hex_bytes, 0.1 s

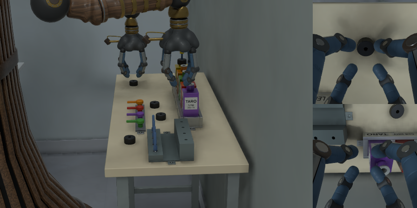R 73 476 1573, 2 100 2, 68 -2 73, 38, tips 0 -29 178, 29 0 178, 0 28 178, -29 0 179. L -114 595 2089, 0 100 0, -73 0 68, 49, tips 0 35 178, 35 1 179, 0 -34 179, -34 0 178. Base. Camera 656, 0 34 94, 100 1 0

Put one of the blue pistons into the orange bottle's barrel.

807736833800800800CE2800800800800800800800800800800800800800800800800800800C00800800800800800800800800800800800800800800800
